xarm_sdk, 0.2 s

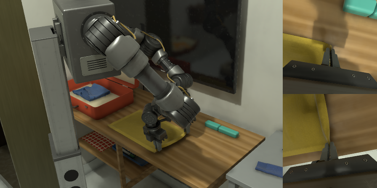R 301 -70 794, 16 9 -98, 39 -92 -2, 4. L 489 7 794, 19 8 -98, 38 -92 0, 4. Base. Camera -152 -1298 1727, 27 86 -44, 94 -33 -7
right.set_servo_cartesian([300.7, -70.2, 793.6, -178.9, -10.8, 22.7])
right.set_gripper_position(33)
left.set_servo_cartesian([488.6, 7.4, 793.8, 180.0, -11.9, 22.6])
left.set_gripper_position(32)
base.move(0.0, 0.0, 0.0)

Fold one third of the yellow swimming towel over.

right.set_servo_cartesian([297.0, -60.4, 815.4, -177.7, -12.0, 22.5])
right.set_gripper_position(0)
left.set_servo_cartesian([484.8, 17.4, 814.8, 179.6, -12.0, 22.7])
left.set_gripper_position(0)
